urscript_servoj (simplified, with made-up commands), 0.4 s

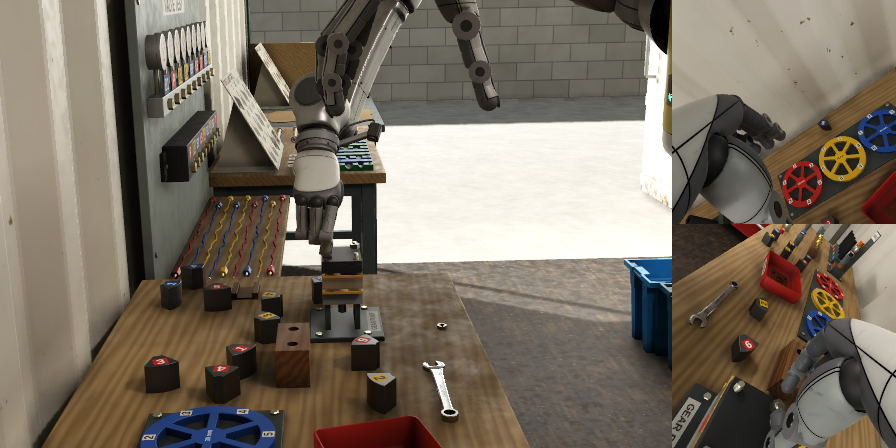R joints 93 61 -132 99 -4 23 71, 572 -192 978, 1 0 -100, 7 100 0, 9, tips 17 33 122, 18 69 124, 7 46 80, -11 43 71. L joints 85 102 -67 122 -92 67 -136, 499 342 1265, 0 0 -100, -100 0 0, 104, tips 9 10 133, 25 -112 135, 6 -113 135, -11 -113 131. Torso joints 834. Base. Camera 570 1071 1349, -1 -97 -25, -100 2 -2
right: servoj([1.6204, 1.0565, -2.3096, 1.7321, -0.0715, 0.4058, 1.2415])
right: rq_move(234)
right: set_thumb([0.017, 0.033, 0.122])
right: set_index([0.018, 0.069, 0.124])
right: set_middle([0.007, 0.046, 0.080])
right: set_ring([-0.011, 0.043, 0.071])
left: servoj([1.4881, 1.7870, -1.1721, 2.1252, -1.6081, 1.1672, -2.3657])
left: rq_move(0)
left: set_thumb([0.009, 0.010, 0.133])
left: set_index([0.025, -0.112, 0.135])
left: set_middle([0.006, -0.113, 0.135])
left: set_ring([-0.011, -0.113, 0.131])
set_torso([0.834])
set_base([0.000, 0.000, 0.0000])

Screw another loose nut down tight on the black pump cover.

right: servoj([1.5681, 0.8448, -2.1837, 1.3202, -0.4178, 1.1443, 0.8263])
right: set_index([0.018, 0.069, 0.123])
right: set_middle([0.007, 0.047, 0.079])
right: set_ring([-0.011, 0.043, 0.070])
left: servoj([1.4889, 1.7899, -1.1712, 2.1256, -1.6050, 1.1675, -2.3677])
set_base([0.000, 0.000, 0.0004])
